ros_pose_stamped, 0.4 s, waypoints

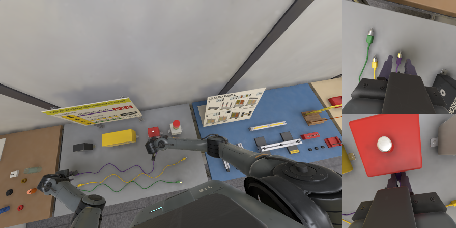R 316 71 857, 22 -4 -98, -15 -99 1, 14. L 289 708 854, 4 23 -97, 99 -15 0, 36. Base. Camera 209 -17 1760, 30 -10 -95, -33 -94 0
right_pose: {position: {x: 0.3157, y: 0.0706, z: 0.8575}, orientation: {x: 0.991, y: -0.076, z: 0.110, w: 0.011}}
right_gripper: {position: 0.0140}
left_pose: {position: {x: 0.2893, y: 0.7083, z: 0.8538}, orientation: {x: -0.754, y: -0.646, z: -0.089, w: 0.075}}
left_gripper: {position: 0.0357}
base: {forward: 0.0000, left: 0.0000, turn_left: 0.000}

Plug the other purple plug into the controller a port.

right_pose: {position: {x: 0.3357, y: 0.0671, z: 0.8596}, orientation: {x: 0.990, y: -0.078, z: 0.115, w: 0.012}}
right_gripper: {position: 0.0000}
left_pose: {position: {x: 0.2909, y: 0.7080, z: 0.8540}, orientation: {x: -0.754, y: -0.646, z: -0.089, w: 0.074}}
base: {forward: -0.0002, left: 0.0000, turn_left: 0.000}
